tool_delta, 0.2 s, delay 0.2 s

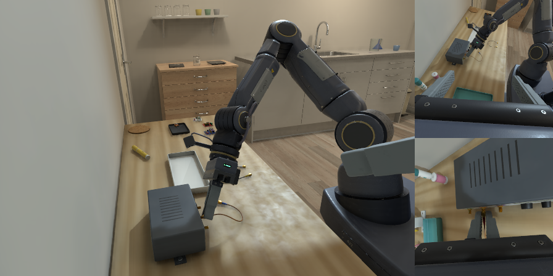R -10 382 470, -29 77 -57, -22 52 82, 7. L 175 99 209, -27 56 79, 92 -8 37, 110. Camera 431, -1 39 92, 100 3 0

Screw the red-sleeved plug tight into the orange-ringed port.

R498502503548500523493 L500501500500500500500
